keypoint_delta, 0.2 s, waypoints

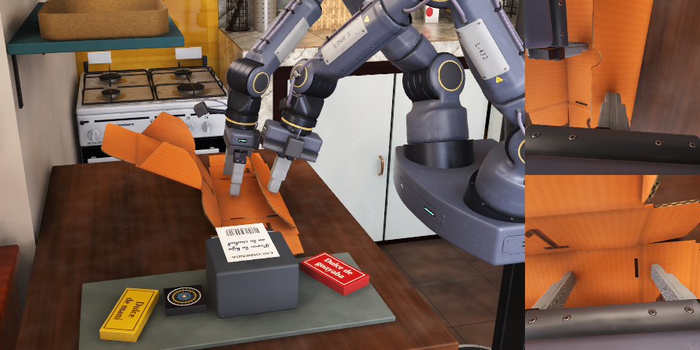R -70 524 1297, -18 98 -3, -16 0 99, 108. L 20 493 1186, -33 94 -5, 93 34 15, 0. Base. Camera 540, 0 37 93, 100 1 0

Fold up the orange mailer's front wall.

R501516501504501496499500504 L495511499499500500499500500 B500500500
